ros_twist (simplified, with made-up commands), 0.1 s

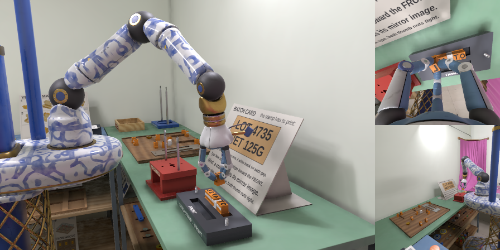R 453 -350 117, 11 5 -99, -74 -66 -12, 14, tips 0 -17 147, 7 5 143, -17 9 147. Base. Camera 98 -1133 422, 31 93 -18, 95 -32 -3

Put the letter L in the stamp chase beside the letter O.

twist: {linear: {x: -0.055, y: -0.198, z: -0.045}, angular: {x: 0.07, y: 0.03, z: -0.68}}
gripper: {position: 0.000}
thumb: {thumb_x: 0.000, thumb_y: 0.000, thumb_z: 0.000}
index: {index_x: 0.014, index_y: -0.003, index_z: 0.003}
middle: {middle_x: 0.012, middle_y: 0.001, middle_z: -0.014}
cmd_vel: {linear: {x: 0.000, y: 0.000}, angular: {z: 0.00}}
